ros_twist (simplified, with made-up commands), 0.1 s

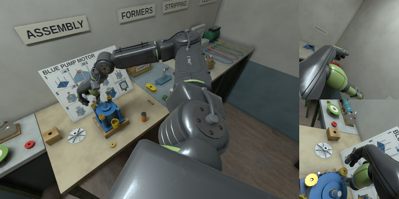R 477 -339 981, 1 0 -100, 89 45 1, 33, tips 14 23 125, 24 71 125, 6 71 125, -10 40 66, -21 39 60. L 433 335 1411, 95 -26 -16, -30 -91 -29, 96, tips 15 12 123, 21 -106 124, 4 -106 125, -13 -107 122, -28 -104 102. Base. Head -65 45. Camera 56 -74 1425, 30 -64 -71, -91 -43 0

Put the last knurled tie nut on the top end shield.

right_twist: {linear: {x: -0.007, y: 0.003, z: 0.070}, angular: {x: -0.02, y: -0.05, z: 0.00}}
right_gripper: {position: 0.034}
right_thumb: {thumb_x: 0.000, thumb_y: 0.000, thumb_z: 0.000}
right_index: {index_x: 0.000, index_y: 0.000, index_z: 0.000}
right_middle: {middle_x: 0.000, middle_y: 0.000, middle_z: 0.000}
right_ring: {ring_x: 0.000, ring_y: 0.000, ring_z: 0.000}
right_little: {little_x: 0.000, little_y: 0.000, little_z: 0.000}
left_twist: {linear: {x: 0.000, y: 0.000, z: 0.000}, angular: {x: 0.00, y: 0.00, z: 0.00}}
left_gripper: {position: 0.096}
left_thumb: {thumb_x: 0.000, thumb_y: 0.000, thumb_z: 0.000}
left_index: {index_x: 0.000, index_y: 0.000, index_z: 0.000}
left_middle: {middle_x: 0.000, middle_y: 0.000, middle_z: 0.000}
left_ring: {ring_x: 0.000, ring_y: 0.000, ring_z: 0.000}
left_little: {little_x: 0.000, little_y: 0.000, little_z: 0.000}
cmd_vel: {linear: {x: 0.000, y: 0.000}, angular: {z: 0.00}}
head: {pan: 0.00, tilt: 0.00}
